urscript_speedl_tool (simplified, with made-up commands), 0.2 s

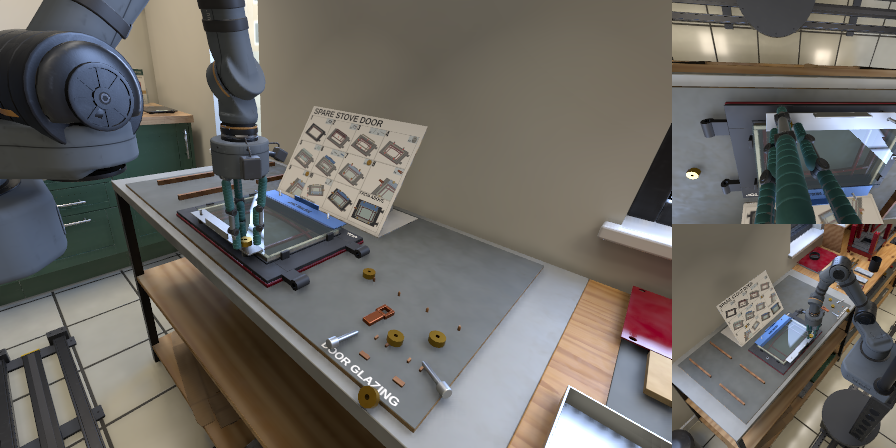R -162 320 588, 0 100 0, -100 0 0, 31. Base. Camera 385, 3 43 90, 100 -7 0

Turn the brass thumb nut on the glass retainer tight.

speedl(in_tool([0.000, 0.000, 0.000, 0.00, 0.00, -2.04]), a=5)
rq_move(189)
set_base([0.000, 0.000, 0.00])
